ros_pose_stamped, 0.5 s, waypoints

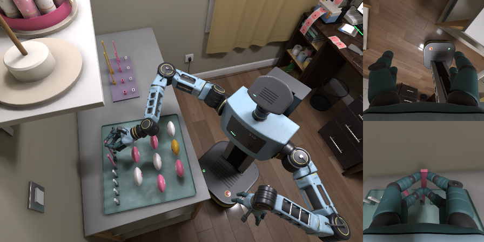R 606 -417 190, 77 -48 -43, -53 -85 0, 6, tips 19 -10 131, 19 12 131, -19 5 130, -19 -6 130. L 345 223 140, 0 0 -100, 0 -100 0, 112, tips 19 66 131, 19 -66 131, -19 -66 131, -19 66 131. Base. Camera 697 119 1157, -38 -35 -86, -72 70 3
right_pose: {position: {x: 0.6064, y: -0.4170, z: 0.1897}, orientation: {x: 0.812, y: -0.233, z: 0.515, w: 0.147}}
right_gripper: {position: 0.0063}
right_thumb: {thumb_x: 0.0188, thumb_y: -0.0102, thumb_z: 0.1307}
right_index: {index_x: 0.0186, index_y: 0.0124, index_z: 0.1309}
right_middle: {middle_x: -0.0186, middle_y: 0.0050, middle_z: 0.1304}
right_ring: {ring_x: -0.0186, ring_y: -0.0058, ring_z: 0.1302}
left_pose: {position: {x: 0.3450, y: 0.2228, z: 0.1398}, orientation: {x: 1.000, y: 0.000, z: -0.001, w: 0.001}}
left_gripper: {position: 0.1117}
left_thumb: {thumb_x: 0.0186, thumb_y: 0.0661, thumb_z: 0.1310}
left_index: {index_x: 0.0186, index_y: -0.0661, index_z: 0.1310}
left_middle: {middle_x: -0.0186, middle_y: -0.0661, middle_z: 0.1310}
left_ring: {ring_x: -0.0186, ring_y: 0.0661, ring_z: 0.1310}
base: {forward: 0.0000, left: 0.0000, turn_left: 0.000}

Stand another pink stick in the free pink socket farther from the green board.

right_pose: {position: {x: 0.4785, y: -0.5725, z: 0.2152}, orientation: {x: 0.820, y: -0.210, z: 0.517, w: 0.131}}
right_gripper: {position: 0.0000}
right_thumb: {thumb_x: 0.0188, thumb_y: 0.0014, thumb_z: 0.1260}
right_index: {index_x: 0.0186, index_y: -0.0056, index_z: 0.1221}
right_middle: {middle_x: -0.0186, middle_y: -0.0110, middle_z: 0.1222}
right_ring: {ring_x: -0.0186, ring_y: 0.0092, ring_z: 0.1220}
left_pose: {position: {x: 0.3447, y: 0.2223, z: 0.1401}, orientation: {x: 1.000, y: 0.000, z: -0.001, w: 0.000}}
base: {forward: 0.0000, left: -0.0001, turn_left: 0.000}
